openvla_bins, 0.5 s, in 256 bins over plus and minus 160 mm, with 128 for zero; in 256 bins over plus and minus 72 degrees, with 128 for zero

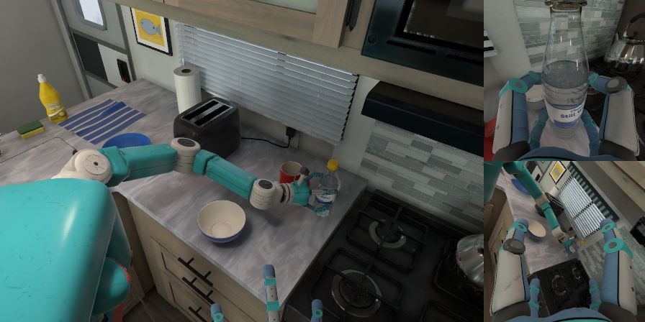R 36 214 448, -4 -46 89, 100 -2 4, 126, tips 0 -73 123, 72 0 123, 0 72 123, -72 0 123. L 261 97 987, 94 0 35, 35 -11 -93, 77, tips 0 47 123, 43 0 123, 0 -43 123, -45 0 123. Camera 819, 1 -76 -65

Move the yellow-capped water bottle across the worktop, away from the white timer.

128 128 128 128 128 128 255 128 128 128 128 128 128 128 128 128 128 128 128 74 154 73 128 134 132 125 128 128 128 128 128 128 128 128 128 128 128 128
